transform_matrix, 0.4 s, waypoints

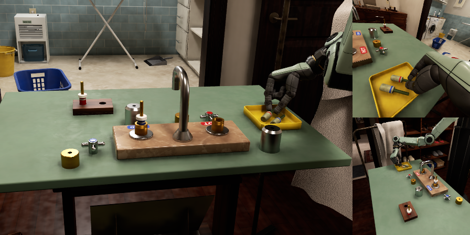R 527 -367 832, -10 41 -91, 97 25 1, 0, tips 20 43 149, 22 68 150, 8 54 76, -13 51 67. Base. Camera -271 558 1278, 76 -53 -39, -56 -83 4
matrix: -0.230 0.968 -0.102 0.527 0.876 0.252 0.411 -0.367 0.423 0.005 -0.906 0.832; gripper: 0.000; thumb: 0.020 0.043 0.149; index: 0.022 0.068 0.150; middle: 0.008 0.054 0.076; ring: -0.013 0.051 0.067
base: 0.000 0.000 0.000

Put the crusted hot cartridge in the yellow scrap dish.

matrix: -0.230 0.968 -0.101 0.527 0.877 0.251 0.409 -0.367 0.421 0.005 -0.907 0.832; gripper: 0.004; thumb: 0.020 0.038 0.148; index: 0.021 0.074 0.150; middle: 0.008 0.053 0.077; ring: -0.013 0.050 0.068
